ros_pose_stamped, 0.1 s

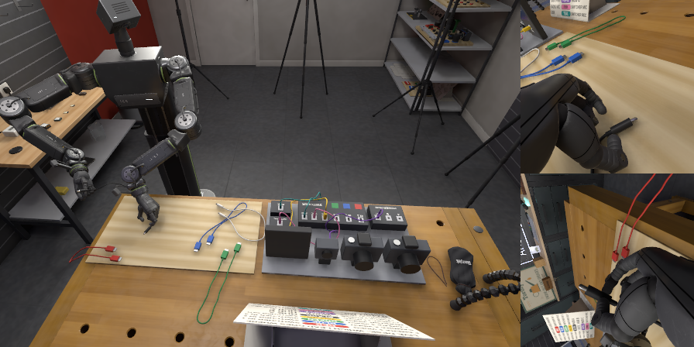R 593 -111 190, 64 71 30, 53 -12 -84, 1, tips 15 29 91, 17 47 92, 6 38 53, -8 36 47, -18 35 43. L 644 72 36, 34 -22 -91, -53 -85 0, 18, tips 14 -18 90, 14 -60 92, 5 -37 63, -8 -34 56, -18 -33 50. Base. Camera 1371 493 925, -73 3 -68, 8 100 -4
right_pose: {position: {x: 0.5930, y: -0.1112, z: 0.1898}, orientation: {x: -0.586, y: 0.068, z: -0.465, w: 0.660}}
right_gripper: {position: 0.0009}
right_thumb: {thumb_x: 0.0155, thumb_y: 0.0290, thumb_z: 0.0907}
right_index: {index_x: 0.0174, index_y: 0.0467, index_z: 0.0920}
right_middle: {middle_x: 0.0057, middle_y: 0.0383, middle_z: 0.0529}
right_ring: {ring_x: -0.0083, ring_y: 0.0359, ring_z: 0.0469}
right_little: {little_x: -0.0184, little_y: 0.0348, little_z: 0.0425}
left_pose: {position: {x: 0.6439, y: 0.0718, z: 0.0356}, orientation: {x: 0.940, y: -0.272, z: 0.199, w: 0.058}}
left_gripper: {position: 0.0179}
left_thumb: {thumb_x: 0.0140, thumb_y: -0.0181, thumb_z: 0.0904}
left_index: {index_x: 0.0141, index_y: -0.0602, index_z: 0.0917}
left_middle: {middle_x: 0.0051, middle_y: -0.0369, middle_z: 0.0626}
left_ring: {ring_x: -0.0083, ring_y: -0.0337, ring_z: 0.0557}
left_little: {little_x: -0.0178, little_y: -0.0326, little_z: 0.0497}
base: {forward: 0.0000, left: 0.0000, turn_left: 0.000}

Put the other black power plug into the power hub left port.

right_pose: {position: {x: 0.5933, y: -0.1113, z: 0.1897}, orientation: {x: -0.586, y: 0.068, z: -0.465, w: 0.660}}
right_gripper: {position: 0.0000}
right_thumb: {thumb_x: 0.0169, thumb_y: 0.0379, thumb_z: 0.0866}
right_index: {index_x: 0.0174, index_y: 0.0378, index_z: 0.0868}
right_middle: {middle_x: 0.0058, middle_y: 0.0383, middle_z: 0.0530}
right_ring: {ring_x: -0.0083, ring_y: 0.0360, ring_z: 0.0467}
right_little: {little_x: -0.0178, little_y: 0.0340, little_z: 0.0432}
left_pose: {position: {x: 0.6527, y: 0.0737, z: 0.0117}, orientation: {x: 0.946, y: -0.247, z: 0.204, w: 0.052}}
left_gripper: {position: 0.0149}
left_thumb: {thumb_x: 0.0142, thumb_y: -0.0188, thumb_z: 0.0904}
left_index: {index_x: 0.0141, index_y: -0.0552, index_z: 0.0917}
left_middle: {middle_x: 0.0050, middle_y: -0.0366, middle_z: 0.0621}
left_ring: {ring_x: -0.0083, ring_y: -0.0339, ring_z: 0.0553}
left_little: {little_x: -0.0176, little_y: -0.0326, little_z: 0.0498}
base: {forward: 0.0001, left: 0.0001, turn_left: 0.000}
